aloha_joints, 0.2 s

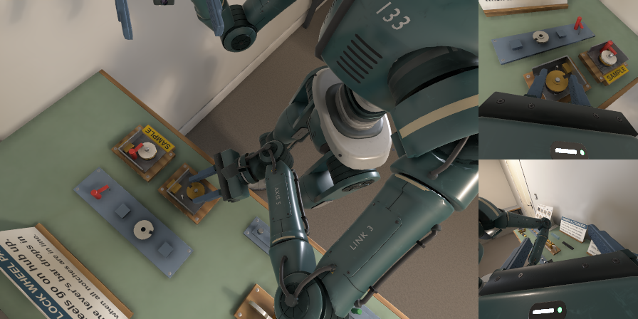R joints 40 -5 -6 110 86 -94 144, 410 26 438, -10 99 -9, 99 11 9, 110. L joints 56 38 -115 123 -13 -90 -67, 394 141 54, 82 6 -57, 8 -100 0, 43. Torso joints 507. Base. Camera 412 350 745, -17 -36 -92, -98 16 12
[0.976, 0.665, -2.001, 2.141, -0.231, -1.579, -1.168, 0.39, 0.697, -0.085, -0.097, 1.914, 1.495, -1.638, 2.521, 1.00, 0.507, 0.000, 0.000, 0.000]

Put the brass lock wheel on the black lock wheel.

[0.965, 0.658, -2.004, 2.122, -0.241, -1.572, -1.161, 0.30, 0.697, -0.085, -0.097, 1.914, 1.495, -1.638, 2.521, 1.00, 0.507, 0.000, 0.000, 0.000]
